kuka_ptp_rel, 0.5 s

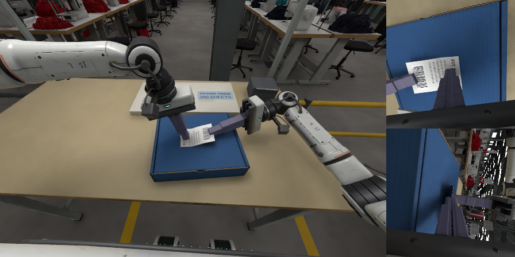R joints 44 31 -37 79 -58 87 -165, 443 -45 909, -32 92 -25, -3 26 97, 0. L joints 100 33 -96 107 -79 72 -100, 431 44 900, 3 -26 -97, -12 96 -26, 0. Torso joints 291. Base. Head 3 49. Camera 148 4 1258, 66 3 -75, 5 -100 0

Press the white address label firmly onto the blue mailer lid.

R: PTP_REL {A1 0.07, A2 0.22, A3 0.14, A4 0.14, A5 0.17, A6 0.15, A7 0.17}
R: GRIP(14.2)
L: GRIP(0.4)
